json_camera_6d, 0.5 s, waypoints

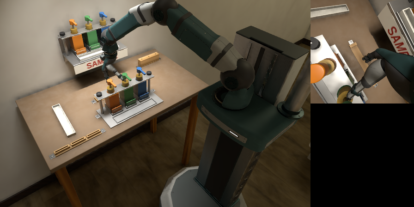R -208 -117 1252, 45 83 33, -69 9 72, 96, tips 14 -16 122, 21 106 124, 4 107 125. Base. Camera 1720, 2 -74 -67
{"arm": {"position": [-0.208, -0.117, 1.252], "rotation": [-0.569, 0.548, -0.613, -0.688, 0.090, 0.720], "gripper": 0.096, "thumb": [0.014, -0.016, 0.122], "index": [0.021, 0.106, 0.124], "middle": [0.004, 0.107, 0.125]}, "base": [0.000, 0.000, 0.000]}

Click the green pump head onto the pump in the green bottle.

{"arm": {"position": [-0.205, -0.108, 1.259], "rotation": [-0.569, 0.548, -0.613, -0.690, 0.087, 0.718], "gripper": 0.096, "thumb": [0.016, -0.008, 0.124], "index": [0.021, 0.106, 0.124], "middle": [0.004, 0.107, 0.125]}, "base": [0.000, 0.000, 0.000]}
